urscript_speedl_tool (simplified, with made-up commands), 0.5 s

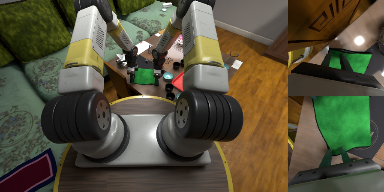R 96 757 676, 0 100 0, 14 0 99, 32. L -86 757 700, 0 100 0, 14 0 99, 32. Camera 1391, 0 82 58, 100 0 0

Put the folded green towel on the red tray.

right: speedl(in_tool([-0.001, -0.001, 0.001, 0.00, 0.00, 0.00]), a=5)
right: rq_move(187)
left: speedl(in_tool([-0.001, 0.000, 0.003, 0.00, 0.00, 0.00]), a=5)
left: rq_move(187)
